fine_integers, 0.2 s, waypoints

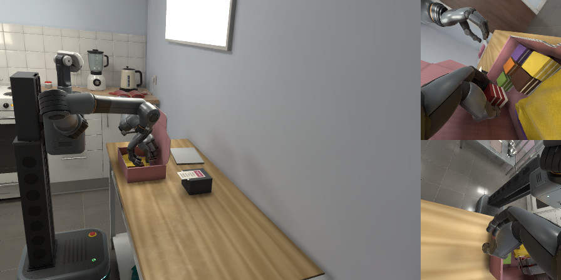R 358 -378 945, 37 -7 -93, -83 42 -36, 26, tips 17 25 123, 25 68 124, 6 68 124, -15 69 121. L 447 -165 882, 42 -18 -89, -2 98 -20, 38, tips 17 -18 123, 26 -72 124, 6 -73 124, -13 -41 61. Base. Camera 137 -1598 1478, 38 87 -32, 92 -37 9
35848,-37795,94546,-15033,24061,-3771,2641,1679,2529,12346,2544,6804,12426,560,6837,12439,-1452,6861,12077,44739,-16523,88240,-875,27028,-2712,3777,1698,-1799,12329,2580,-7188,12447,560,-7263,12396,-1330,-4108,6090,0,0,0

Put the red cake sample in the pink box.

35854,-37796,94544,-15034,24061,-3772,2611,1701,2493,12345,2553,6798,12428,560,6766,12443,-1460,6855,12080,45085,-16670,87226,-872,27026,-2707,2299,1699,-2207,12274,2588,-7065,12431,560,-7046,12343,-1329,-4110,6081,1,1,-1
